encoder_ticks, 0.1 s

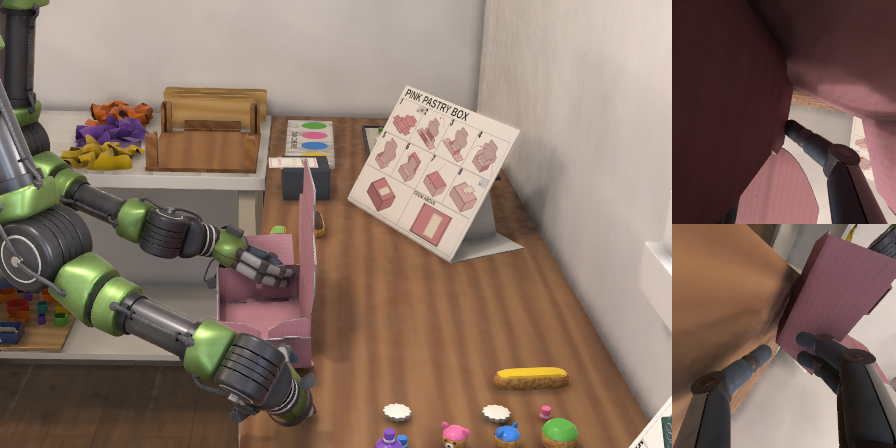R joints 27 15 63 45 -76 -141, 552 -235 907, 9 96 -27, -53 27 81, 26, tips 0 -22 145, 12 21 147, -12 21 147. L joints -26 -16 94 -75 -53 -8, 532 126 914, 91 -22 -35, 20 98 -9, 0, tips 0 7 145, 12 -8 146, -12 -8 147. Torso joints 737. Base. Camera 555 -1640 1690, 4 93 -36, 100 -3 3
2351,2224,2768,2559,1188,441,26,0,-22,145,12,21,147,-12,21,147,1753,1868,3114,1194,1442,1951,0,0,7,145,12,-8,146,-12,-8,147,737,0,0,2048

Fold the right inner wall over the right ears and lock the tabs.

2321,2226,2751,2591,1201,429,34,0,-26,145,12,25,147,-12,25,147,1751,1873,3088,1161,1442,1991,1,0,0,142,12,-1,144,-12,2,142,736,0,0,2048
